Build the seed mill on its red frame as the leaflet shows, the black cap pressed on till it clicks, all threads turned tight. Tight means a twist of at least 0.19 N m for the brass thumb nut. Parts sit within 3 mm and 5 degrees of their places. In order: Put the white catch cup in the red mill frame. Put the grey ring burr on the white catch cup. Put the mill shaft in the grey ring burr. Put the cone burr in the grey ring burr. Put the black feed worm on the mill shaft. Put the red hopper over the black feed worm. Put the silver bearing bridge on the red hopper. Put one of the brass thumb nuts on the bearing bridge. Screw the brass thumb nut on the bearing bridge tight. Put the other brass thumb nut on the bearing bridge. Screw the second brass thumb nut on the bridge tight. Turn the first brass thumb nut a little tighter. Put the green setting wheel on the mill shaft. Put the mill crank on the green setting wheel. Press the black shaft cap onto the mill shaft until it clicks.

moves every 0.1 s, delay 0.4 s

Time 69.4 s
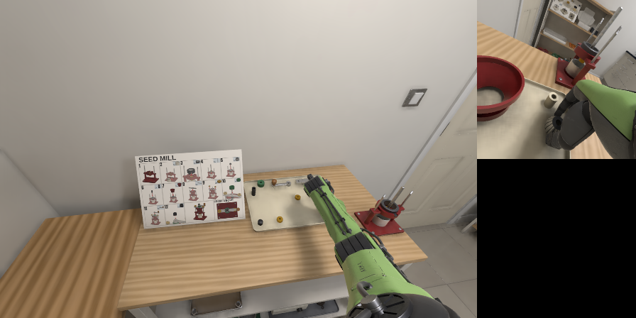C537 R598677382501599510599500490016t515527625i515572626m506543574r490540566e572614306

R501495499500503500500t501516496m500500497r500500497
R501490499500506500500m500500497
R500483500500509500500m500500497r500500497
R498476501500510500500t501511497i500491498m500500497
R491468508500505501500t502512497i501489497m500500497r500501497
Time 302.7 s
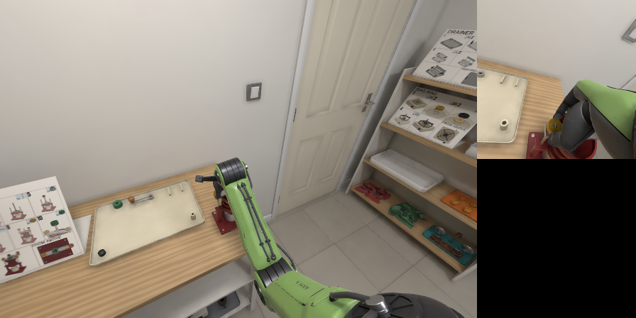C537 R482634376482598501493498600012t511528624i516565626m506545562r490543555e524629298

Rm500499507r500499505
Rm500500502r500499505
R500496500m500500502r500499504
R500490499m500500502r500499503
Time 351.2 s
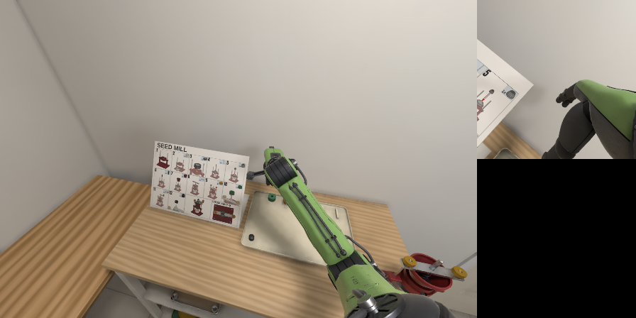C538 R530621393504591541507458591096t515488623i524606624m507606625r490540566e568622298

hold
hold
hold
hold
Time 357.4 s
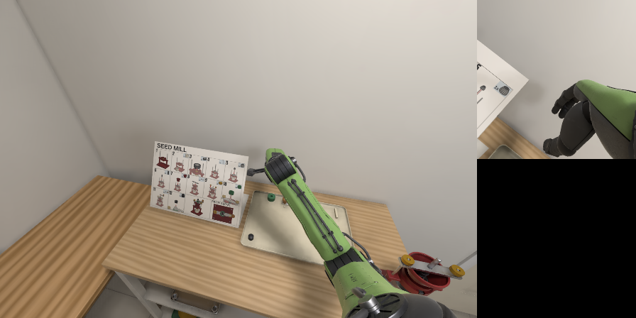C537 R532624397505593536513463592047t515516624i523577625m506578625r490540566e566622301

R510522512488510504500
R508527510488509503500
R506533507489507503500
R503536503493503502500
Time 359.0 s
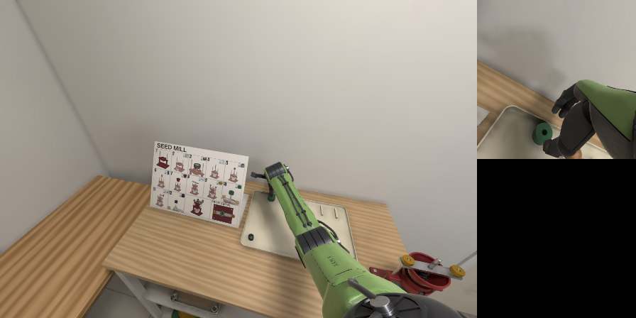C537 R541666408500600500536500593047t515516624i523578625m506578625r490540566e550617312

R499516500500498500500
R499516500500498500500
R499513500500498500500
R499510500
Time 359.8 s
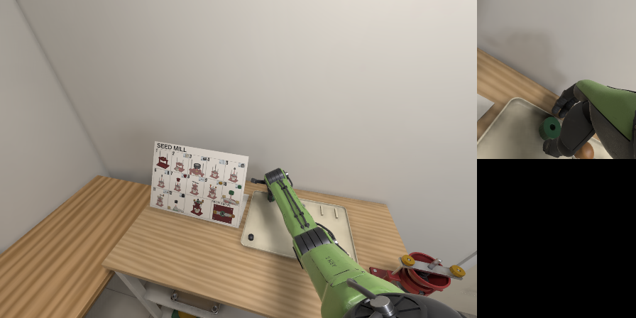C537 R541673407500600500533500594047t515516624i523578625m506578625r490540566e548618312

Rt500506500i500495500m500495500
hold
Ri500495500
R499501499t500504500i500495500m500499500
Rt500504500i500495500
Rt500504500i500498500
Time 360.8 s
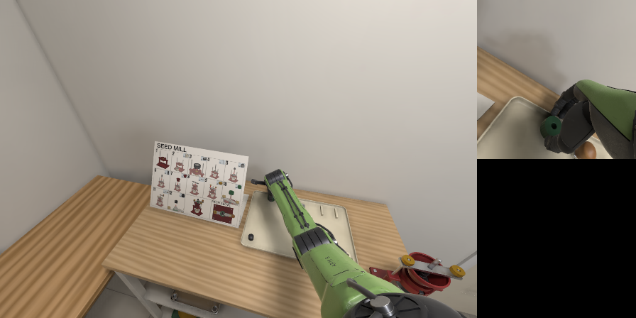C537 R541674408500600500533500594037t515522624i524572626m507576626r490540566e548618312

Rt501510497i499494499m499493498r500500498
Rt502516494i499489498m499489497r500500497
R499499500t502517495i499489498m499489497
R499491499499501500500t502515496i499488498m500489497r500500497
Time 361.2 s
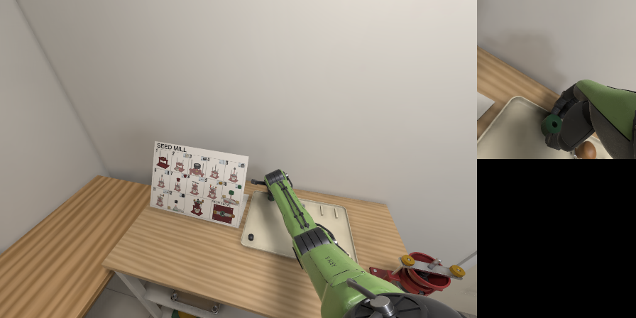C537 R541674408500600500533500594034t515526625i524573625m507577625r490540566e548618312

R499480499500503500500r500500497
R500470500500504500500t503515496m500492498
R500465500500504500500t503514496i499491498m500495499r500500497
R499458501500504500500t503515496
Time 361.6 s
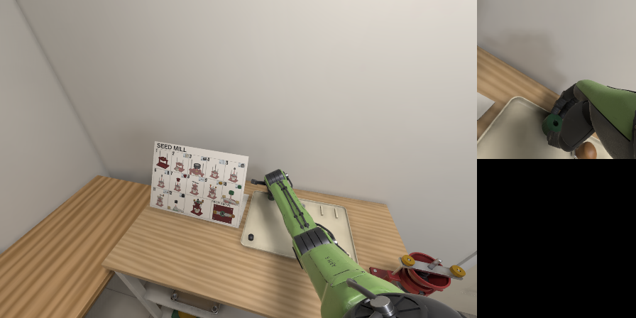C537 R541674408500600500533500594030t514530623i524573625m506576625r490540563e548618312

R496454498500504500500r500501497
R490458493t502517495i498490498m500494499
R484465487500499500500r500501498
R482474484499497500500t502518495i498488498m500493499r500501499
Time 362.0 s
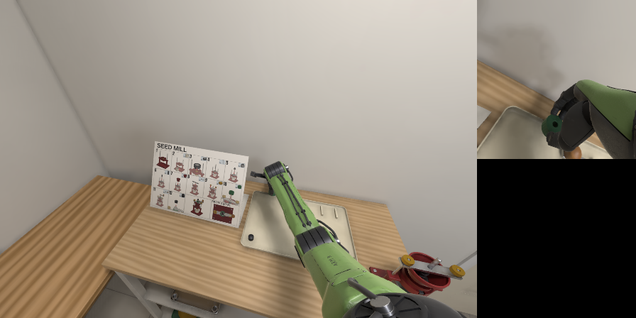C537 R540663407500600500538500593029t515528624i524571625m506573624r490540560e550617313

R484481485499497500500t503518495m500493498r500501499
R491490491
hold
R499501500t502512497i499491498m500496499r500501499
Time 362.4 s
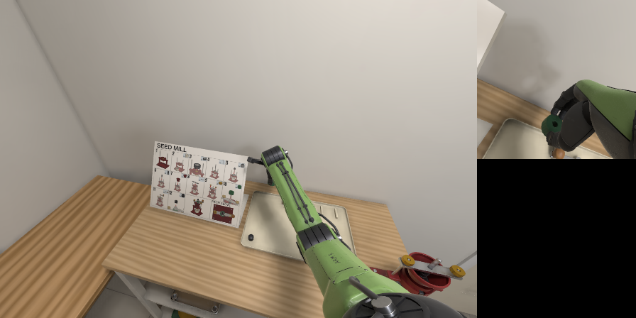C537 R537645404500600500540500592029t515529624i524572625m506573625r490541557e550616313

hold
hold
hold
R499499500
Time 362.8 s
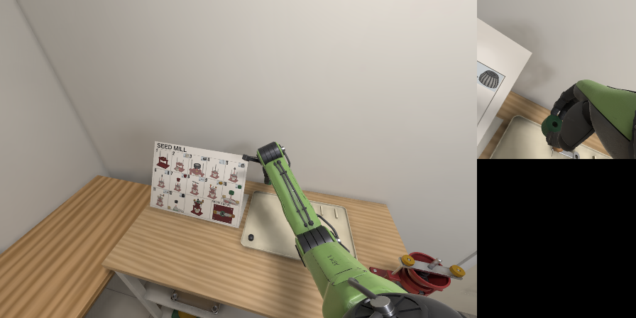C537 R533640400500600500538500593029t515528624i524571626m507573625r490542556e550617312

hold
hold
hold
B500500498
B500500491
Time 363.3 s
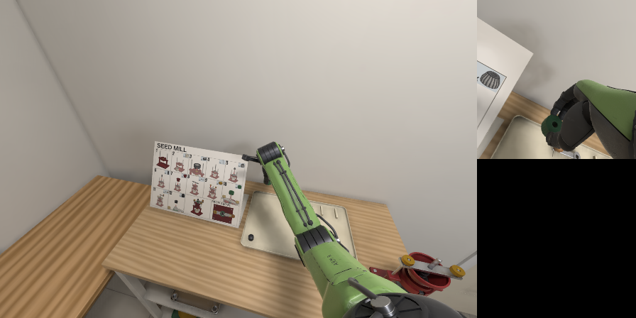C537 R532640400500600499538501593029t515528624i524571626m507573625r490543555e550617313

B500500482
B500500473
R501500500 B500500465
R501500500 B500500456
B500500449
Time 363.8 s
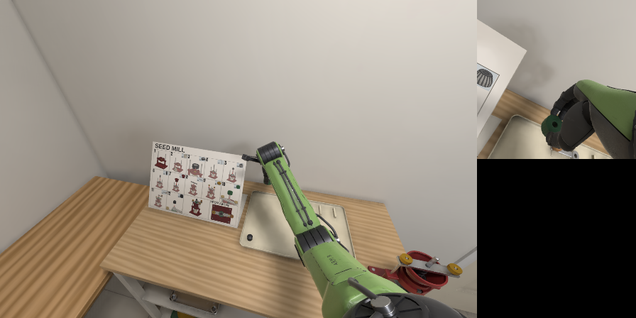C537 R532640400500600499538501593029t515528624i524571626m507573625r490543555e549617313

B500500442
R501500499 B500500437
B500500431
B500500426
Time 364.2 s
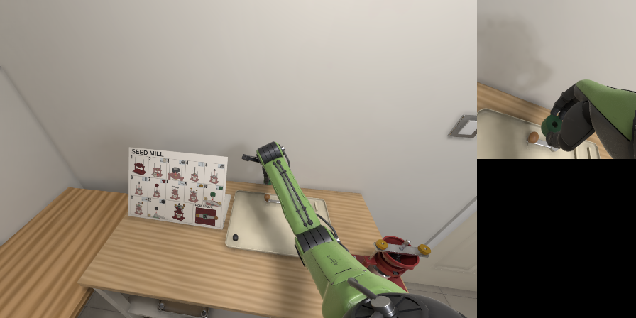C537 R533640400500600499538501593029t515528624i524571626m507573625r490543555e548617313

B500500422
B500500420
B500500418
R501499500 B500500417
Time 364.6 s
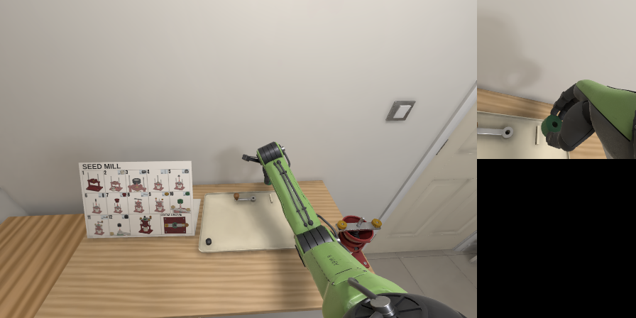C537 R533641400500600499538501593029t515528624i524571626m507573625r490543555e547617314

B500500417
B500500418
R500499499500500500500 B500500420
B500500423
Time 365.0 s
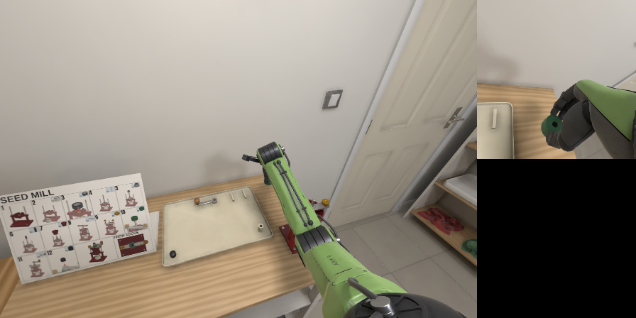C537 R533641400500600499538501593029t515528624i524571626m507573625r490543555e547617314

B499500428
B499500432
B500500437
R499500500 B500500443
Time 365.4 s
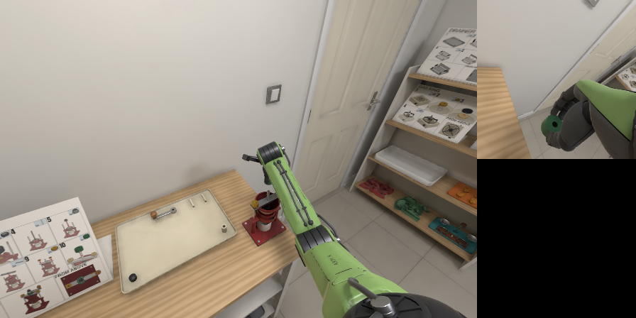C537 R533640400500600499538501593029t515528624i524571626m507573625r490543555e547617314

B500500451
B500500459
B500500467
B500500475
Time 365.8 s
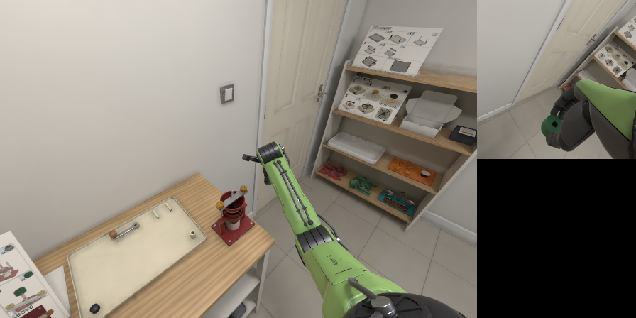C537 R533640400500600499538501593029t515528624i524571626m507573625r490543555e548617314

R499499499 B500500484
R498500500 B500500492
hold
hold
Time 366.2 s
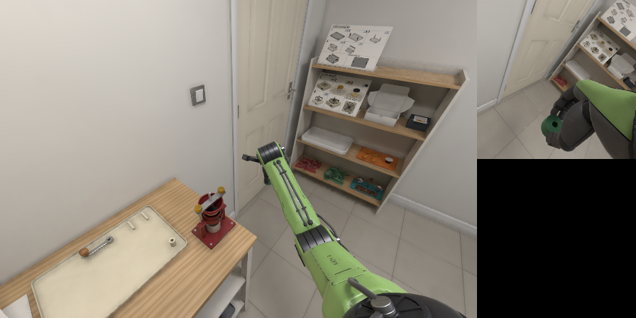C537 R532640400500600499538501593029t515528624i524571626m507573625r490543555e549617313

R484496495499495500500
R469492490499490500500
R459489486498487500500
R456487484498486500500
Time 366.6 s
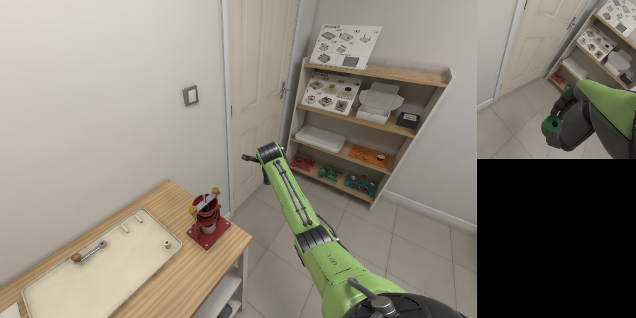C537 R532641400500600499538501593029t515528624i524571626m507573625r490543555e549617313

R455485483499485501500
R456484481499484501500
R457483480499484501500
R458481479500484501500
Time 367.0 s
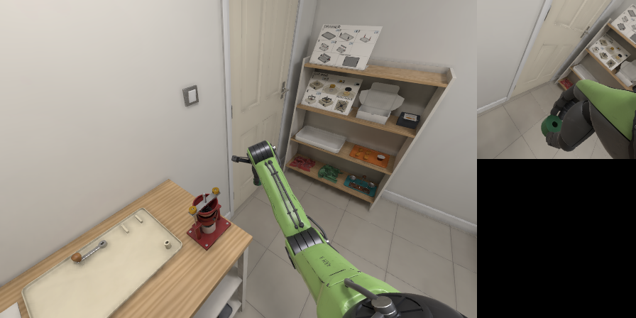C537 R519637396499600497523503597029t515528624i524571626m507573625r490543555e544618312

R460480478501484501500t503512497m500497500
R461479476501484501500
R463479475501484501500
R466479476501484500500t502513497i498490497m500496499
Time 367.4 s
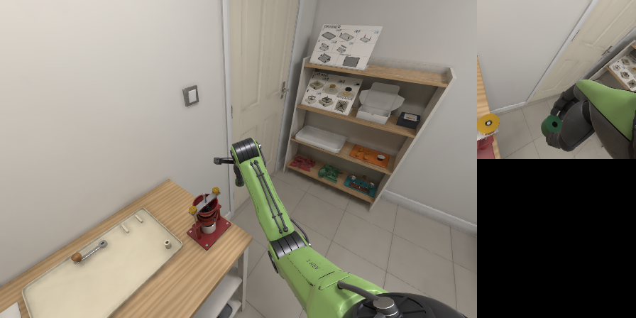C537 R501630388499600496500504600029t515528624i524571626m507573625r490543555e533620311

R470481477502485500500t502512497m500497499
R473484479502487501500
R478491481502489501500i499491498
R483496484502491501500
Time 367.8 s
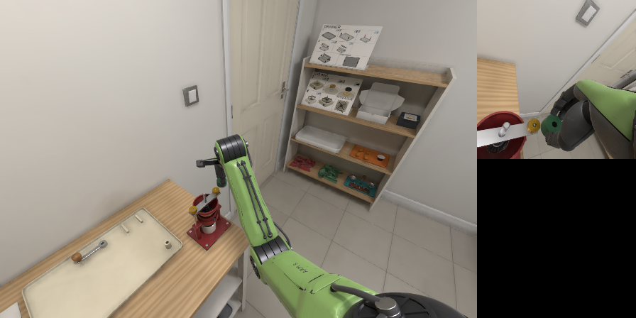C537 R485621378499600498476502597029t516528624i524571626m507573626r490543555e522620308

R488506488501494500500
R493512494500496500500
R497510497
hold
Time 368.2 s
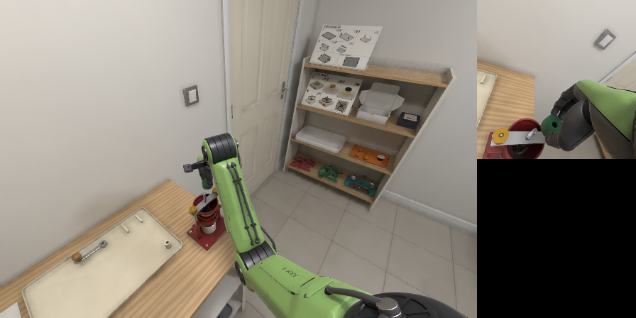C537 R475615369498600501458498591029t516528624i524571625m507572625r490543555e513620305

hold
hold
R499501500501499500500
R499503500501497499500
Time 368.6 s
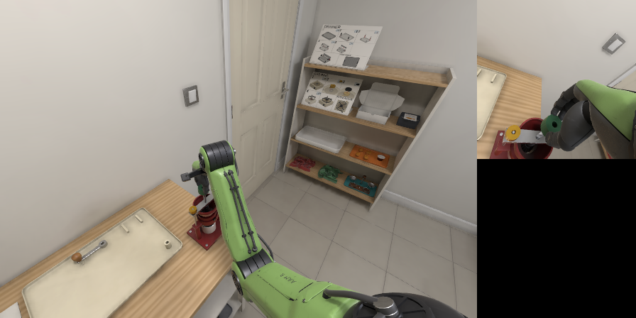C537 R472619367498600502453498588029t516528624i524571625m507572625r490543555e511623301

R500504499501497498500t501512497
R500505499
R500505500
R500505500
R500504500
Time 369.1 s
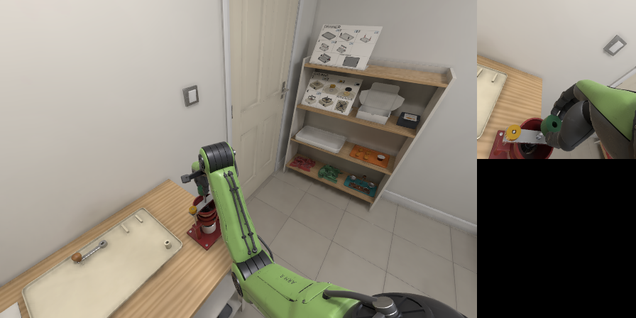C537 R472619367499600503451497587029t516528624i524571625m507572625r490543555e511623301

R500504500
R500503500
hold
hold
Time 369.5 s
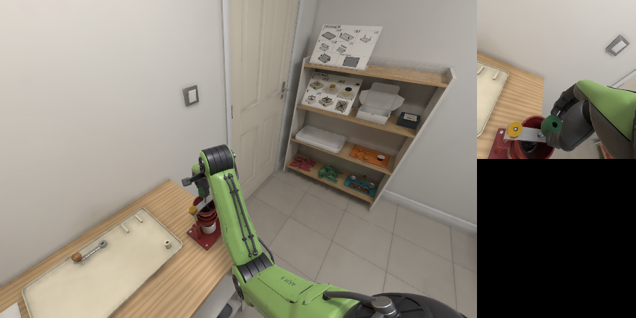C537 R472622367500600503451497587029t515528624i524571625m507572625r490543555e511624300

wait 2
R500507500500499499500
R499515500500498498500
R499518500500498498500
R500515500501498499500
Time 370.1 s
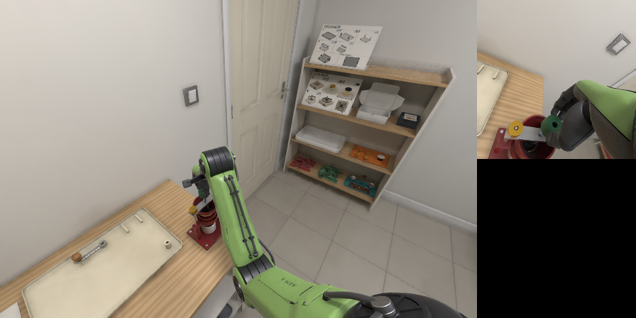C537 R472623367500600503451497587029t515528624i524571625m507572625r490543555e512625299

R500512500501498499500
R500509499
hold
hold
